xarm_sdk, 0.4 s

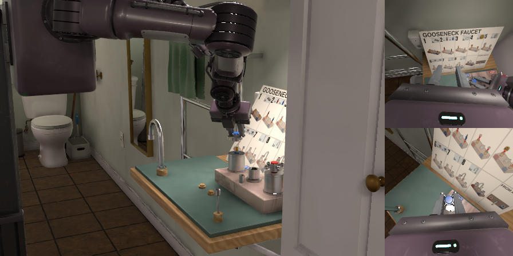R 566 7 173, 46 47 -75, 71 -70 0, 22. L 598 146 351, 65 -13 -75, -20 -98 -1, 34. Base. Camera -127 -1214 522, 40 89 -23, 91 -41 -1
right.set_servo_cartesian([566.1, 7.5, 173.1, -179.9, -41.0, 45.4])
right.set_gripper_position(168)
left.set_servo_cartesian([598.1, 146.5, 351.0, -179.4, -41.7, -12.1])
left.set_gripper_position(261)
base.move(0.0, 0.0, 0.0)

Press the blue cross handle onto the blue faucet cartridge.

right.set_servo_cartesian([568.2, 6.8, 165.2, -179.9, -41.1, 45.3])
right.set_gripper_position(0)
left.set_servo_cartesian([598.1, 146.8, 350.8, -179.5, -41.7, -12.0])
base.move(0.0, -0.1, 0.0)
